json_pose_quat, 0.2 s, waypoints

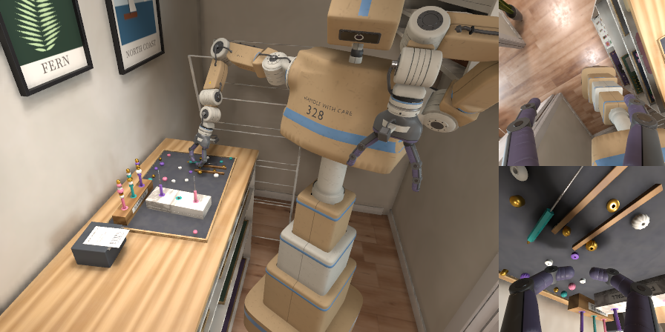R 225 -543 57, 37 -8 -92, 21 98 0, 20, tips 0 -19 130, 0 18 130. L 333 237 426, 0 0 -100, 0 -100 0, 126, tips 0 75 146, 0 -74 147. Base. Camera 978 363 806, -66 -52 -54, -64 77 4
{"right": {"position": [0.225, -0.543, 0.057], "rotation": [0.193, 0.105, 0.975, -0.022], "gripper": 0.020, "thumb": [0.000, -0.019, 0.130], "index": [0.000, 0.018, 0.130]}, "left": {"position": [0.333, 0.237, 0.426], "rotation": [0.000, 1.000, 0.000, -0.001], "gripper": 0.126, "thumb": [0.000, 0.075, 0.146], "index": [0.000, -0.074, 0.147]}, "base": [0.000, 0.000, 0.000]}

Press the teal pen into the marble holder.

{"right": {"position": [0.199, -0.581, 0.054], "rotation": [0.209, 0.293, 0.931, -0.066], "index": [0.000, 0.019, 0.130]}, "left": {"position": [0.333, 0.236, 0.426]}}
